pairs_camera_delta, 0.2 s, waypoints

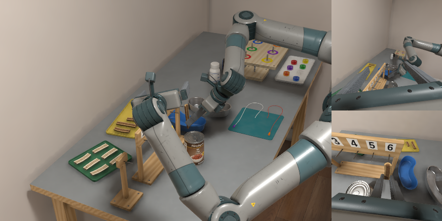R 98 40 1708, -53 54 65, 47 -45 76, 21. L -1 -63 1374, 16 -28 95, 96 -19 -22, 128. Base. Camera 1051, -4 -85 -53

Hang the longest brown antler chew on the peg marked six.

R: position x=-4 y=-1 z=+3 grip=-3 | L: position x=+0 y=+0 z=+0 rotation rx=+0.0 ry=+0.0 rz=+0.1 | base forward=+0 left=+0 turn_left=+0.0
